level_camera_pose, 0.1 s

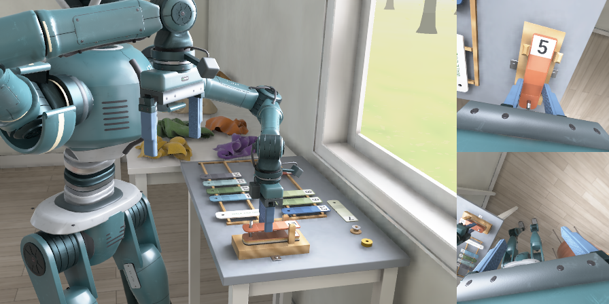R -86 256 796, 0 100 0, -53 0 -85, 110. L 112 592 1147, 0 100 0, 22 0 -98, 39. Base. Camera 668, 1 33 94, 100 -3 0
R479564449500600500447500415110 L528648537500600500522500402039 B500500500

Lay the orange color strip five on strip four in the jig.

L528653537500600500522500402033
